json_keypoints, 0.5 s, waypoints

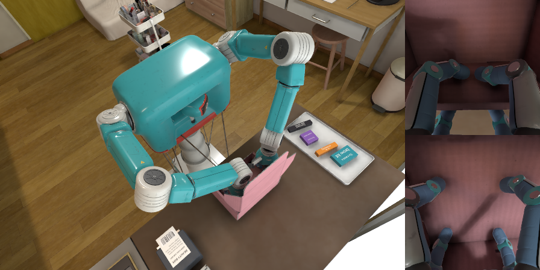R 430 -44 791, -1 -1 -100, 71 70 -1, 83, tips 0 -48 123, 48 0 123, 0 48 123, -48 0 123. L 414 112 794, 1 -9 -100, -72 -70 6, 12, tips 0 13 116, 14 0 118, 0 -13 118, -12 0 118. Base. Camera 690 -262 1739, -51 25 -82, 61 78 -14
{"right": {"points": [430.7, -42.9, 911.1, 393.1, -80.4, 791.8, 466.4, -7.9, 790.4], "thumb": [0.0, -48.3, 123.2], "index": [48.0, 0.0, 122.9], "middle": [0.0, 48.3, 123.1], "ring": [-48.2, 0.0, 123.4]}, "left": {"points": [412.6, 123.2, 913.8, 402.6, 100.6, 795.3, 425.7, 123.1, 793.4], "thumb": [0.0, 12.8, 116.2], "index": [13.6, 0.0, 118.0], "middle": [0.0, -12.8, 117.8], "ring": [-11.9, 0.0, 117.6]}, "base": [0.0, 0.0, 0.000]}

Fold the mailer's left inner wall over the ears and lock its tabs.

{"right": {"points": [431.1, -42.8, 910.7, 393.7, -80.1, 791.4, 466.6, -8.0, 790.1], "thumb": [0.0, -48.1, 123.2], "index": [48.1, 0.0, 122.9], "middle": [0.0, 48.1, 123.6], "ring": [-48.1, 0.0, 123.4]}, "left": {"points": [412.2, 117.7, 914.8, 406.9, 105.0, 795.2, 421.2, 119.0, 794.7], "thumb": [0.0, -0.3, 107.2], "index": [-13.4, 0.0, 95.9], "middle": [0.0, 14.2, 95.8], "ring": [13.1, 0.0, 96.6]}}
